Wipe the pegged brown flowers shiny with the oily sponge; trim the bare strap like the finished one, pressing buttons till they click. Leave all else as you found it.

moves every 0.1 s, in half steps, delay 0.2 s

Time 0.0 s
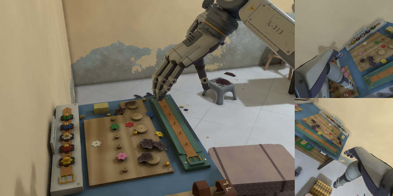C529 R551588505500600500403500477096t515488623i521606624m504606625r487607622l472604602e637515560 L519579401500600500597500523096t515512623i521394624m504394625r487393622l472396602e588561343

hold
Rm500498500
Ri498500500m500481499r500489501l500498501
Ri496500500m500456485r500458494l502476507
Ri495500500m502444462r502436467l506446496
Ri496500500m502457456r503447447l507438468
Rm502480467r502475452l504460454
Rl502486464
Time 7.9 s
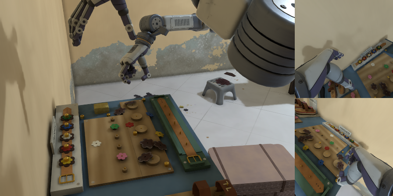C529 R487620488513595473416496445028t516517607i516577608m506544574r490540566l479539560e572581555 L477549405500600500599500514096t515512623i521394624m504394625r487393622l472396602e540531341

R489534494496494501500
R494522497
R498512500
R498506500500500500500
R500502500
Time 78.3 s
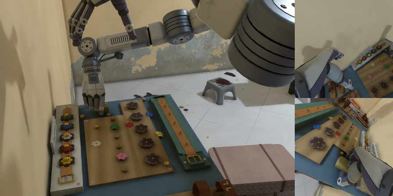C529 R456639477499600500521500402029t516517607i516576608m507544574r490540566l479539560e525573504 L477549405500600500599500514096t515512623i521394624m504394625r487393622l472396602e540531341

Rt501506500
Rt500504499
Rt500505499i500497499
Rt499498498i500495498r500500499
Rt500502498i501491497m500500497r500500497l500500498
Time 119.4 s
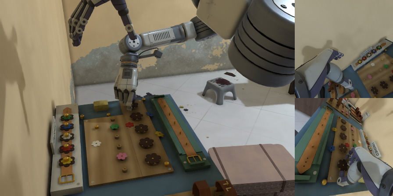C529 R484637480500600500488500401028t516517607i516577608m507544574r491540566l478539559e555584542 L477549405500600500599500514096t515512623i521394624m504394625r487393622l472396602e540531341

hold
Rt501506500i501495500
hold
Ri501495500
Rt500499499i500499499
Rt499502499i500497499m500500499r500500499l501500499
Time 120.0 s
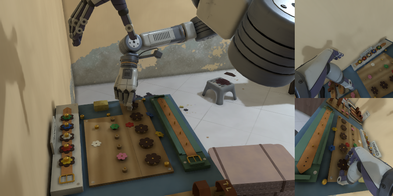C529 R484637480500600500488500401024t517519607i517574608m507544574r491540566l478539559e555584542 L477549405500600500599500514096t515512623i521394624m504394625r487393622l472396602e540531341

Rt499503499i500496499m500500497r500500497l501500497
Rt500505499
Ri500496499m500500497r500500497
Ri501495499m500500497r499500497l500500498
Rm500500497l500500498
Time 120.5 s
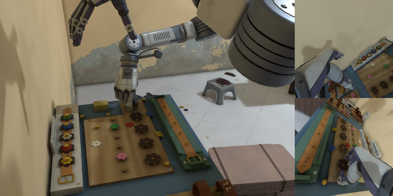C529 R484637480500600500488500401024t516519607i516573608m507544572r491540563l479539557e555584542 L477549405500600500599500514096t515512623i521394624m504394625r487393622l472396602e540531341

Rm500500497r500500497l500500498
Rm500500497r500501497l501501498
R500496500
R500490500m500500497r500501497l500501498
R502482498500502500500
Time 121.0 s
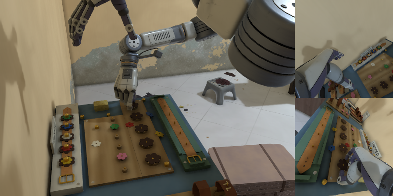C529 R484637480500600500488500401024t517519607i517573608m507544567r490541559l479540554e555583542 L477549405500600500599500514096t515512623i521394624m504394625r487393622l472396602e540531341

R509478497500504500500m500500497r500501498l500500498
R523476496500508500500
R539480494500514500500
R558486491500518500500m500501499r499501499l500501499
R573492488500522500500e547476548
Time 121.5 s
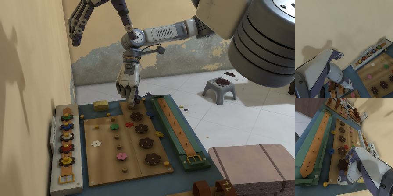C529 R488632479500600500483500402024t517519607i517573608m507544563r490542557l479541551e558581546 L477549405500600500599500514096t515512623i521394624m504394625r487393622l472396602e540531341

R573496486500522500500
R567498487500518500500
R552498490500514500500
R537500494500512498500
R525502496
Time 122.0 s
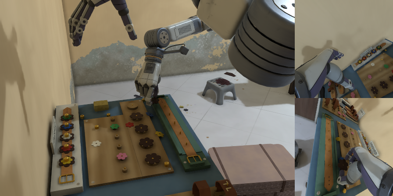C529 R505630476499600500467500406025t517519607i517573608m507545563r490542556l478542551e569576556 L477549405500600500599500514096t515512623i521394624m504394625r487393622l472396602e540531341

R514504498500504500500
R506506499
hold
hold
hold
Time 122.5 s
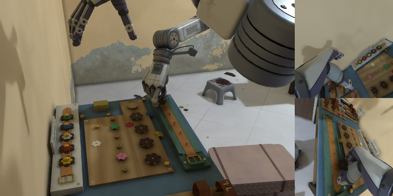C529 R508631475500600500463500407025t517519607i517573608m507545563r490542556l478542551e571575558 L477549405500600500599500514096t515512623i521394624m504394625r487393622l472396602e540531341

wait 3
R502500500
R508502503
R512504504
R511504506
R509504506
R509504506
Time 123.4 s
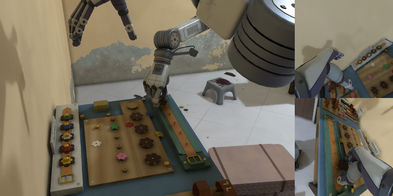C529 R510632476500600500463500407025t517519607i517573608m507545563r490542556l478542551e572575558 L477549405500600500599500514096t515512623i521394624m504394625r487393622l472396602e540531341

R510504504
R512506504
R510508504
R506510503
R502510502
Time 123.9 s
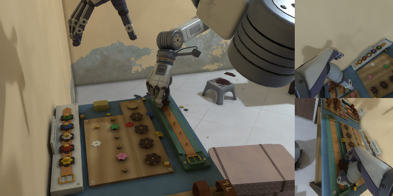C529 R512633477500600500463500407025t517519607i517573608m507545563r490542556l478542551e574573560 L477549405500600500599500514096t515512623i521394624m504394625r487393622l472396602e540531341

R500508500
R500506500
R500506500
R500508500
R502510500
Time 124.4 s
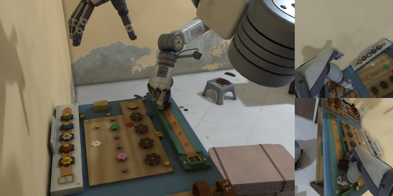C529 R513635477500600500463500407025t517519607i517573608m507545563r490542556l478542551e574574560 L477549405500600500599500514096t515512623i521394624m504394625r487393622l472396602e540531341

R502510500
R500508500
hold
R500502500
hold
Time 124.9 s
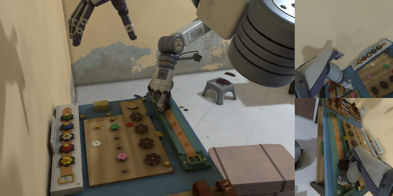C529 R513637477500600500463500407025t517519607i517573608m507545563r490542556l478542551e574574559 L477549405500600500599500514096t515512623i521394624m504394625r487393622l472396602e540531341

hold
Ri500496498r500501500
Rt500502499i500498499
Rt500499500i500501500r500499500
Rt498497501i500503500r500499500
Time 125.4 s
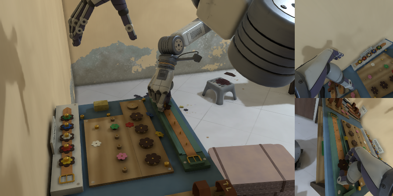C529 R513637477500600500463500407025t517519607i517573608m507545563r490542556l478542551e574575559 L477549405500600500599500514096t515512623i521394624m504394625r487393622l472396602e540531341

hold
Rt500498500i500503500m500499503r500499502l500499501
hold
R500492500
R498484500m500500505r500500503l501498503
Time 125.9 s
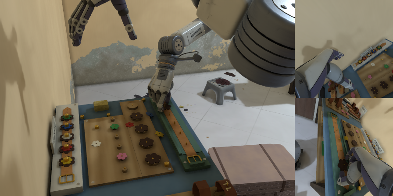C529 R513637477500600500463500407029t516517607i516577608m507544564r490541557l478541551e574575559 L477549405500600500599500514096t515512623i521394624m504394625r487393622l472396602e540531341

R487474492m500500506r500500504l501499505
R471472481m500500506r500499504l501499504
R449478467m500500504r500498503
R430488456m500500503r500499503l500500502
R423494451
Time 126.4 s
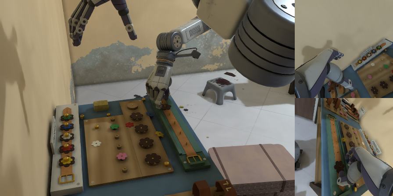C529 R509632475500600500463500407029t516517607i517577608m507544572r490540562l479539556e570577556 L477549405500600500599500514096t515512623i521394624m504394625r487393622l472396602e540531341

R427496453r500500502l500500502
R439498462500500500500r500500502
R454500470r500501502l501500502
R469506481
R484510489
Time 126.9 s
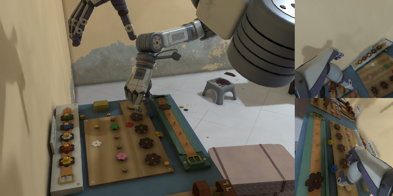C529 R493631465500600500463500407029t516517607i517577608m507544574r490539565l478539558e558584545 L477549405500600500599500514096t515512623i521394624m504394625r487393622l472396602e540531341

R493508495
hold
R500502500
R500502500
hold
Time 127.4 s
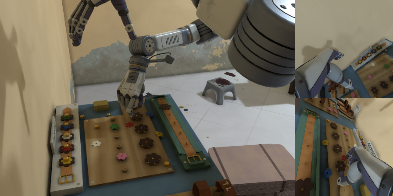C529 R488632462500600500463500407029t516517607i517577608m507544574r490540566l479539560e555586540 L477549405500600500599500514096t515512623i521394624m504394625r487393622l472396602e540531341

hold
R500506500
R500514500
R500518500
R500516500
R500512500
